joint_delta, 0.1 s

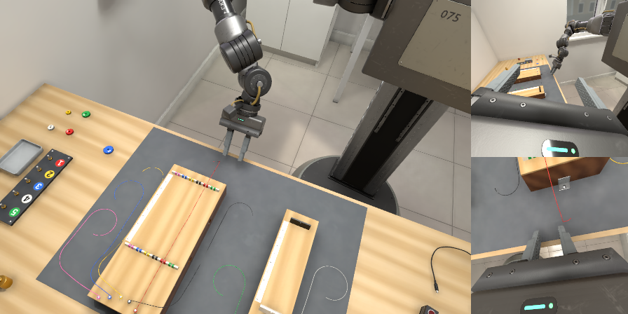R joints 91 74 -121 134 -38 -42 -58, 435 -382 832, 54 7 -84, 13 -99 0, 35. L joints 48 45 -19 114 -59 36 -126, 464 151 1141, -6 -100 -7, -94 8 -32, 110. Torso joints 693. Camera 880 -149 1536, -51 -26 -82, -51 86 4

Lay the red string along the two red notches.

R500505500506498499500500
